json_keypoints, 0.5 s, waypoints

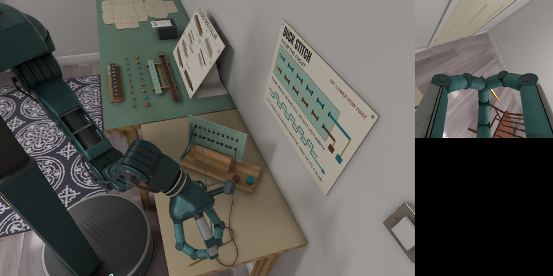R -4 -657 300, -35 -75 -56, -92 16 36, 1, tips 0 -7 136, 10 6 136, -7 4 136. Base. Camera -194 -753 889, 56 37 -74, 59 -81 4
{"arm": {"points": [38.2, -567.3, 367.9, 5.2, -658.5, 296.5, -13.7, -655.2, 304.0], "thumb": [0.0, -6.7, 136.3], "index": [9.7, 5.6, 136.4], "middle": [-6.8, 3.9, 136.4]}, "base": [0.0, 0.0, 0.000]}

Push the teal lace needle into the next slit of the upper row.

{"arm": {"points": [-31.4, -566.1, 461.6, -72.6, -671.8, 421.3, -88.1, -668.6, 433.5], "thumb": [0.0, 5.0, 126.4], "index": [-8.3, -4.4, 121.3], "middle": [9.0, -5.0, 121.4]}, "base": [0.1, 0.0, 0.000]}
